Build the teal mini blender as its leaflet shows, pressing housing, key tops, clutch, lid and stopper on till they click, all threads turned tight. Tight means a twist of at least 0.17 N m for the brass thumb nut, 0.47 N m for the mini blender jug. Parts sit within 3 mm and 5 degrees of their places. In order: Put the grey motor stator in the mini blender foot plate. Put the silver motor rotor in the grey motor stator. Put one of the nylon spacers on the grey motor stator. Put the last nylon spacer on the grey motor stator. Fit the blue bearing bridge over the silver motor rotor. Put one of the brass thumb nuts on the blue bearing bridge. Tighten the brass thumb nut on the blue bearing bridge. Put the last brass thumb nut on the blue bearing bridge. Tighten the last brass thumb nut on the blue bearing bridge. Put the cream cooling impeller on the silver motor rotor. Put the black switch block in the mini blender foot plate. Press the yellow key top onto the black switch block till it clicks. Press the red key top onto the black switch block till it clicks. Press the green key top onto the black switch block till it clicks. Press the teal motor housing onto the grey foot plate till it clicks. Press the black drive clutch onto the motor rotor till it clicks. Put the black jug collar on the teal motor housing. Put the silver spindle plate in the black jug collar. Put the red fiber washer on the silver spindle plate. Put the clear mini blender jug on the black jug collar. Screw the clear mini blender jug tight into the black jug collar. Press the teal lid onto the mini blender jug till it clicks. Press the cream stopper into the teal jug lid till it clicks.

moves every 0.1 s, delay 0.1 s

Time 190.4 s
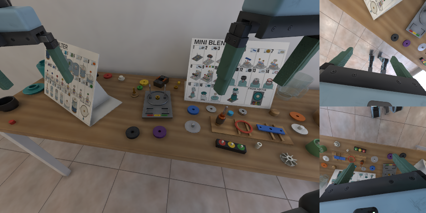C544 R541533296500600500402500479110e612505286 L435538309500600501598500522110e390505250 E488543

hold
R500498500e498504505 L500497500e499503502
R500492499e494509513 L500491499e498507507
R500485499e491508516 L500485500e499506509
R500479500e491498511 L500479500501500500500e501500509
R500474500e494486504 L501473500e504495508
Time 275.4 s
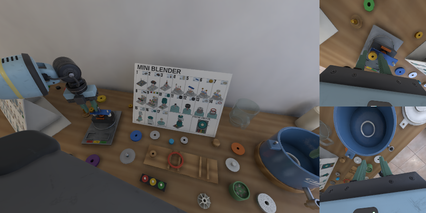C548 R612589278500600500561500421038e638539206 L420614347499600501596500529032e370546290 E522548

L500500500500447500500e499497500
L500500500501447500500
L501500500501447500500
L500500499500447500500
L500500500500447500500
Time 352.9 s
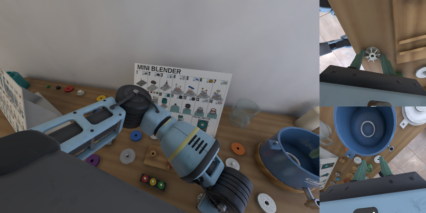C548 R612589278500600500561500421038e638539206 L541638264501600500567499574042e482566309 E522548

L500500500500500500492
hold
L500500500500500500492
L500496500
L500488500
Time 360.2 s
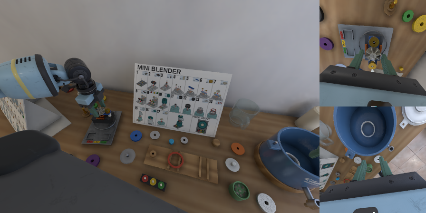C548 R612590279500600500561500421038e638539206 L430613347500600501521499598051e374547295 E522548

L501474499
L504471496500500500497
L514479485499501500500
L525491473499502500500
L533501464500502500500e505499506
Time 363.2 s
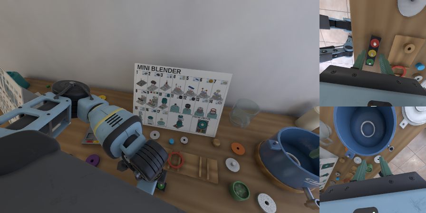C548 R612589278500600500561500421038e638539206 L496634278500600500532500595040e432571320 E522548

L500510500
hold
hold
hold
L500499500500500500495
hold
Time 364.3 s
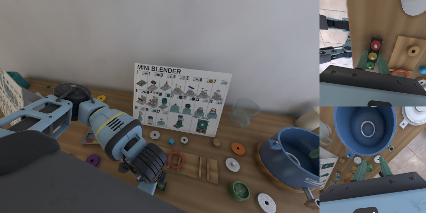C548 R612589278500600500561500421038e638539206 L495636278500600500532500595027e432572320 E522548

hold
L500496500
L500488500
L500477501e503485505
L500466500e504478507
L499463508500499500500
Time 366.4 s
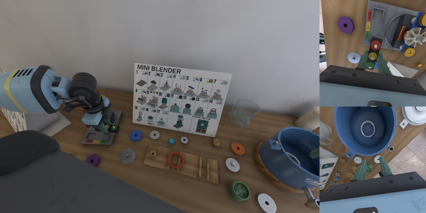C548 R612589278500600500561500421038e638539206 L442615324501600500508500600027e374548295 E522548

L462515498500497501500
L477515496500497501500
L490511496
hold
hold
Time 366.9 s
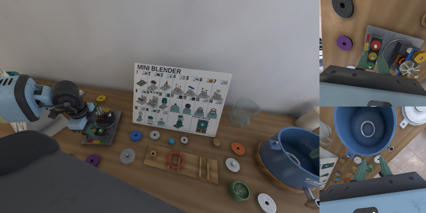C548 R612589278500600500561500421038e638539206 L428622323500600500504500600027e366547283 E522548

L500500500
hold
L500506501
L500515502501500500500
L501519502
L501514501
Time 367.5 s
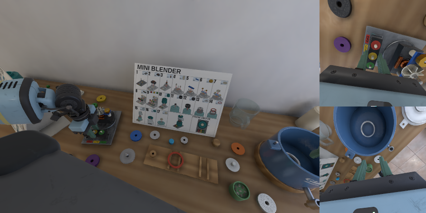C548 R612589278500600500561500421038e638539206 L428627324500600501504499600027e366548284 E522548

L500511500
L500510500
L500509500
hold
hold
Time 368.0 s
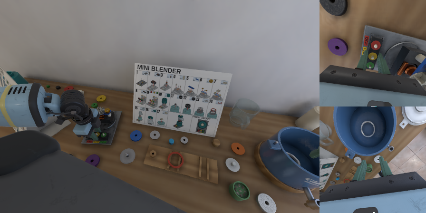C548 R612589278500600501561500421038e638539206 L428631324500600501504499600027e367549285 E522548

hold
L500502500500501500510
L500502500500501500509
hold
hold
L500495500
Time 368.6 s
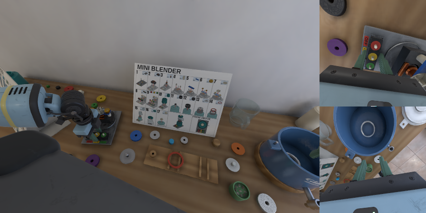C548 R612589278500600500561500421038e638539206 L428632324500600501505499600036e367549285 E522548

L500488500
L500476500500499500496
L500463500500498500500
L500457501500490500500
L501459502500477501500
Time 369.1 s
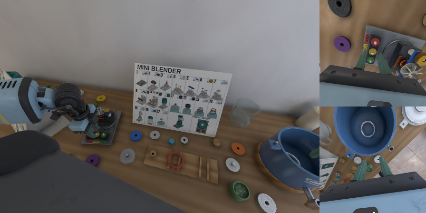C548 R612589278500600500561500421038e638539206 L428619324500600501502499600032e365546282 E522548

L502465507499468503500
L506472513499466503500
L510479518499466502500e511498520
L512484522498465502500e516498524
L513488525498465502500e517498525
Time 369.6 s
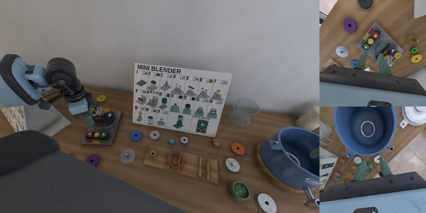C548 R612589278500600500561500421038e638539206 L431603330497600499446499584032e370545289 E522548

L514493526498465502500
L514496527498465502500
L515498527498465502500
L515500527499465501500
L516501527499465501500
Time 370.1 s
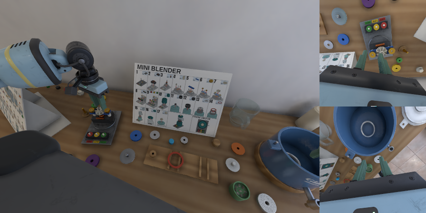C548 R612589278500600500561500421038e638539206 L439600344497600492406500534032e380545302 E522548

L516503527498464501500
L516505527498464500500e521500517
L515506526499465500500
L515506526499465499500
L515508526498465499500
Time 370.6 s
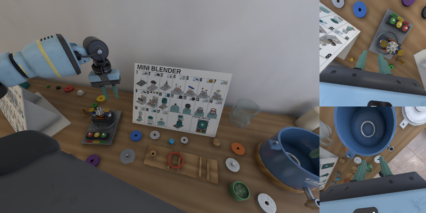C548 R612589278500600500561500421038e638539206 L447602358503599489405500469032e392547311 E522548

L516509527499465499500
L516511527499465499500
L515512526499465499500
L514514525499465498500
L514515525500465498500
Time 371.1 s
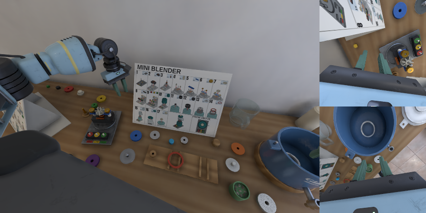C548 R612589278500600500561500421038e638539206 L455608372513599491444500417032e402550317 E522548

L513518524500465498500e516505507
L512520522500465498500
L510522519500466498500
L508525515501467498500
L505523511501471499500
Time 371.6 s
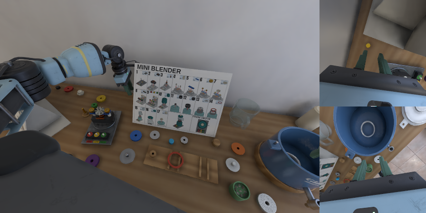C548 R612589278500600500561500421038e638539206 L461618384520598501505500400032e410555319 E522548

L503517506501479499500
L501509502500488499500
hold
hold
hold
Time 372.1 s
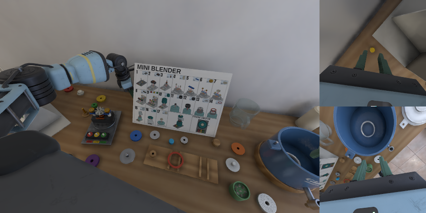C548 R612589278500600500561500421038e638539206 L462625386520598507531500405032e410557319 E522548

L502514500501500500500
L503528501
L504531501
L504522502
L502513500
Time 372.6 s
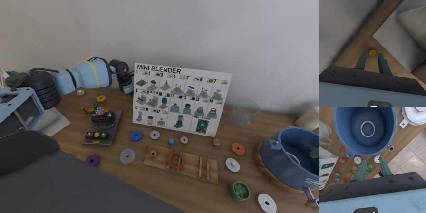C548 R612589278500600500561500421038e638539206 L463633387520598507531501405032e413561319 E522548

hold
L500500500
hold
L500500500500500500468
L500500500
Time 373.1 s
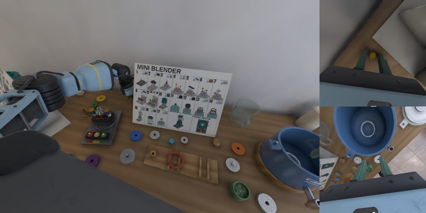C548 R612589278500600500561500421038e638539206 L464637387520598508531501405028e414562319 E522548

hold
hold
L500499500
L499492500
L497482499
L495469498
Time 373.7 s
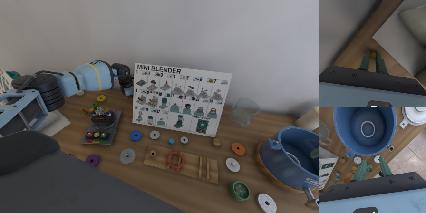C548 R612589278500600500561500421038e638539206 L464634387520598508531501405017e413561319 E522548

L493459497
L495451498
L498446500
L500443501
L500444500500501501500e498474501
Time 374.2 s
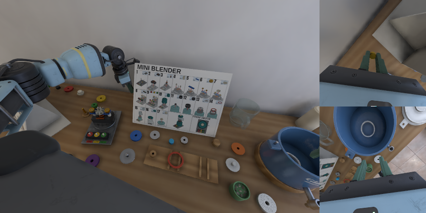C548 R612589278500600500561500421038e638539206 L462613386520598508531501405017e407552319 E522548

L500445500500504501500e501474501
L500446498500506500500
L501453487499508500500
L502463474499508500500
L508476460500509500500
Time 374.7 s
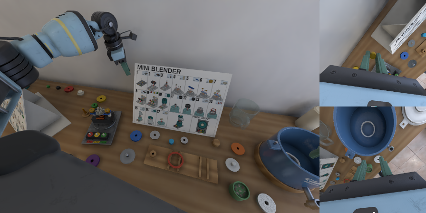C548 R612589278500600500561500421038e638539206 L462583382520598506522501402017e404539318 E522548

L516489451500509500500
L524500450499509500500
L529507452499510500500
L533513455499510500500e502501501
L536516457499509499500
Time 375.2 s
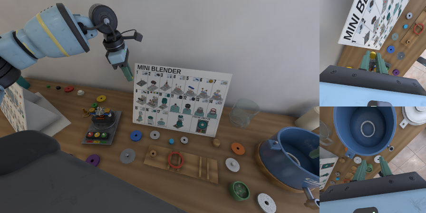C548 R612589279500600500561500421038e638539206 L473580357520598503505502400017e399539315 E522548

L538519460499509499500
L539522463499509500500
L540523468500510500500
L542525471500510499500
L543527474500509499500
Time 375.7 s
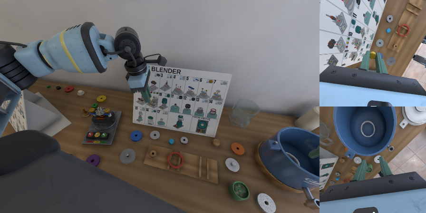C548 R612590279500600500561500421038e638539206 L492590340520598499489501401017e407543319 E522548

L543529477500509500500e538510511
L542531482500509500500
L542533487500509500500
L539537492500509499500
L534538497500509499500
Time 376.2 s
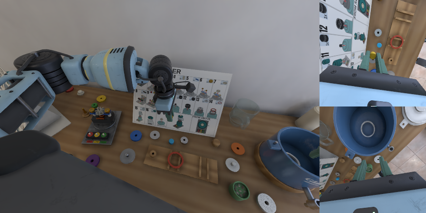C548 R612589279500600500561500421038e638539206 L517608328520598495471501404017e432552325 E522548

L522531500500506500500
L511522501500504500500
L504512501
hold
hold
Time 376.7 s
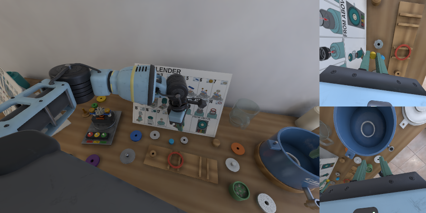C548 R612589279500600500561500421038e638539206 L525620328519598493463500407017e439558324 E522548

hold
B499501500
B497504502
B494508503
B491513505
B488518506
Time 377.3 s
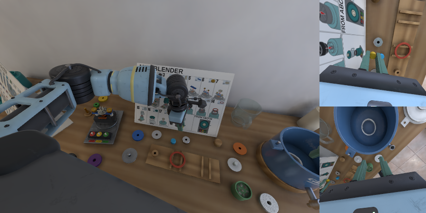C548 R612589279500600500561500421038e637539206 L525620328519598493463500407017e439558324 E522548

B485522508
B482526510
B479529511
B478531511
B476533512
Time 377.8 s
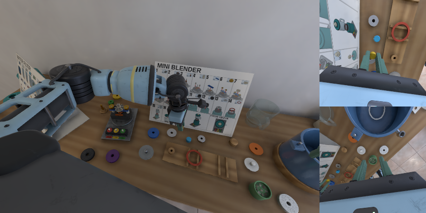C548 R612589279500600500561500421038e640539206 L525620328520598493463501407017e441558325 E522548

B475536513
B474537514
B473538514
B473538514
B474537514
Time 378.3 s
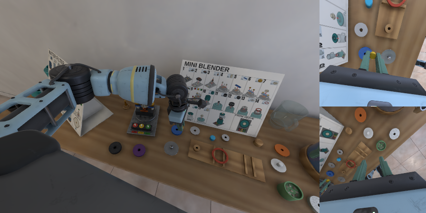C548 R612589279500600500561500421038e638539206 L526620328520598493463501407017e439558324 E522548

B475536514
B475534513
B477532512
B479530511
B481527510
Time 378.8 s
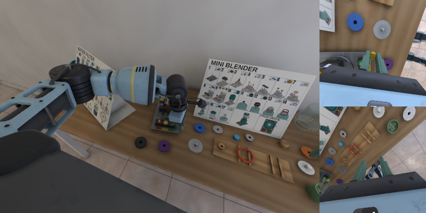C548 R612589279500600500561500421038e640539206 L526620328520598493463501407017e442558325 E522548

B483524509
B486520507
B489516506
B492511504
B496506502
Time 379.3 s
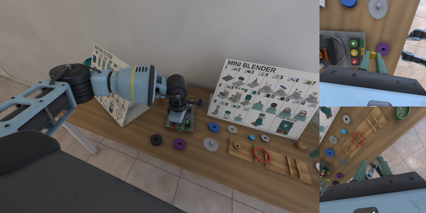C548 R612589278500600500561500421038e638539206 L526620328520598493463501407017e439558324 E522548

hold
hold
hold
hold
hold
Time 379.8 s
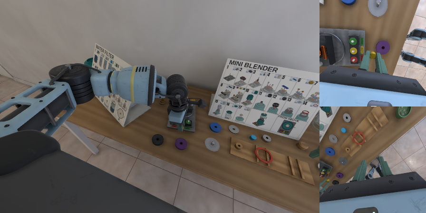C548 R612589279500600500561500421038e638539206 L525620328520598493463500407017e439558324 E522548

L502498507
L504496517
L507494529
L509495535
L507501528
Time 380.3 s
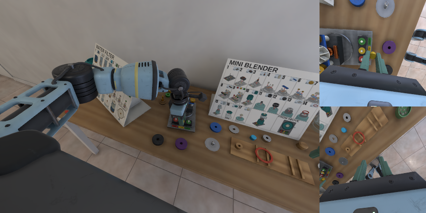C548 R612589279500600500561500421038e638539206 L528618339519598492463500407017e443557324 E522548

L504507515
L501507506
hold
L500500500501500500500
hold
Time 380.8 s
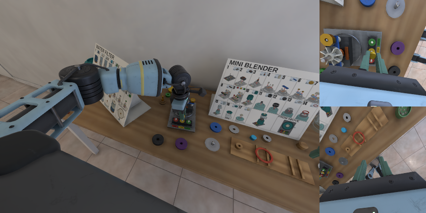C548 R612589279500600500561500421038e638539206 L529620343520598493463500407017e446558324 E522548

hold
L501505501
L502510502499500500500
L502512501
L501511501
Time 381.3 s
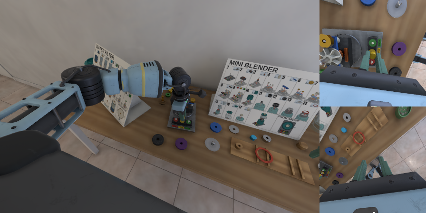C548 R612589279500600500561500421038e638539206 L529623344519598492463500407017e446559324 E522548

L500510500
L500510500
L500509500
L500513500
L500513500
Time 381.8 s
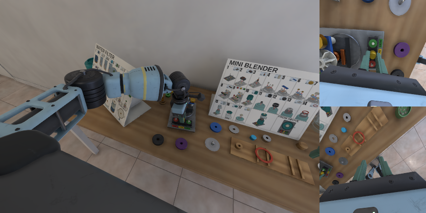C548 R612589279500600501561500421038e638539207 L530627344520598492463500407017e447562323 E522548

L500514500
L500515500
hold
hold
L500508500
L500502500
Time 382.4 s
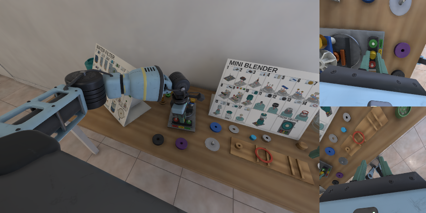C548 R612589279500600501561500421038e638539207 L530627344520598492463501407017e448562323 E522548

L500501500
hold
hold
hold
L500501500500500500510
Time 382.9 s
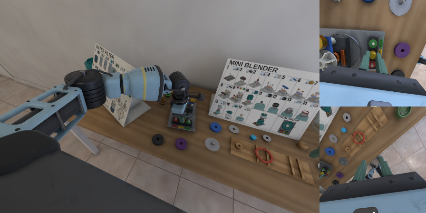C548 R612589279500600501561500421038e638539206 L530627344520598493463500407017e447562323 E522548

L500501500500500500508
hold
L500499500
L499498500
L498491500
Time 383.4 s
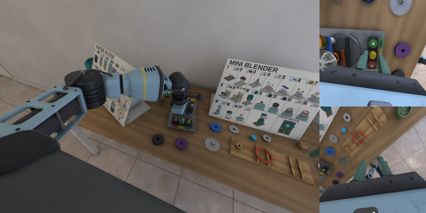C548 R612589279500600500561500421038e638539206 L529627344520598493463501407026e447562323 E522548

L497482501500500500506
L497468502500501500500
L496458500500504501500
L488458494500509501500
L477467489500513501500
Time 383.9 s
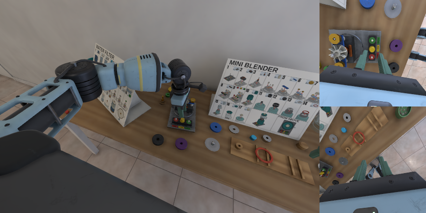C548 R612589279500600500561500421038e638539206 L526610343519598492457501410032e443553325 E522548

L461478488501517502500e466484502
L450487488501519502500
L445494490500520502500
L444499492500520502500
L443502495501520502500
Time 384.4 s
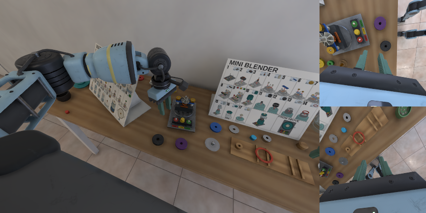C548 R612589278500600500561500421038e638539206 L501603337512599488429500430032e421549323 E522548

L443503497501519501500
L443504499501519501500
L444505500501520501500
L444507502502520501500
L444507503502520501500e462496478
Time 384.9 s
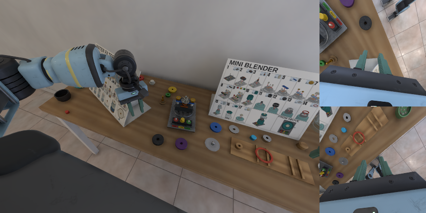C548 R612589279500600500561500421038e638539206 L474605336507599488410501456032e401549316 E522548

L444508504502520501500e465494477
L445508506502519501500
L445509507502519501500
L446508508502520500500
L446509509502520500500
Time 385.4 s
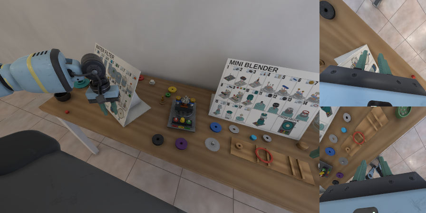C548 R612589278500600500561500421038e638539206 L441610339501600491400501495032e378547300 E522548

L446510510502520500500
L447510511502520500500
L446510512502520500500
L446511513502520500500
L447511514502520500500
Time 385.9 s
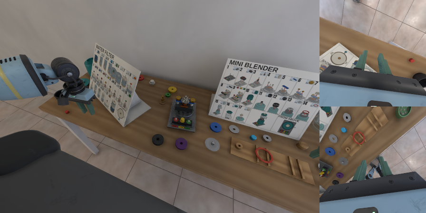C548 R612589278500600501561500421038e638539206 L412615345498600494405500531032e368547287 E522548

L448511516502520499500
L449511518502520499500
L449511519502520499500
L450511521503520499500
L453511523503519499500
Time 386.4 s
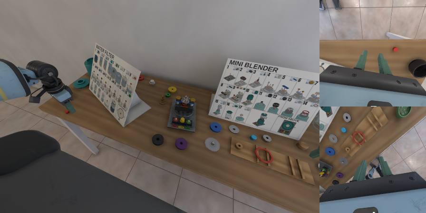C548 R612589278500600500561500421038e638539206 L384621355499600498422500563032e366547284 E522548

L457510525502518499500
L469508522501514500500e510503515
L482505516501510500500
L493501509
hold
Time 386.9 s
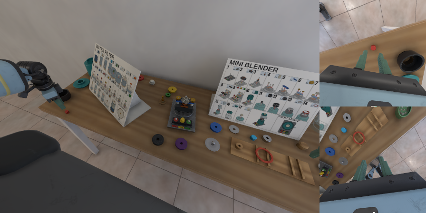C548 R612589278500600500561500421038e638539206 L369625364500600500438500578032e370548289 E522548

hold
L500500500
hold
L500508500
L499523498
L499531497
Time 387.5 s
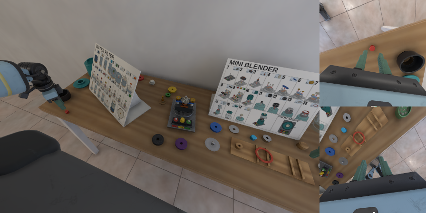C548 R612589278500600500561500421038e638539206 L369629364500600501438500578032e371550291 E522548

L499528498
L500518500
L500508500
hold
hold
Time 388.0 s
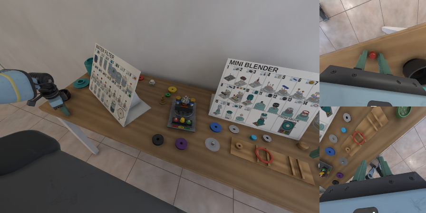C548 R612589278500600500561500421038e638539206 L369637363500600501438500578032e372552292 E522548

hold
L500500500500500500468
hold
hold
hold
L500495500
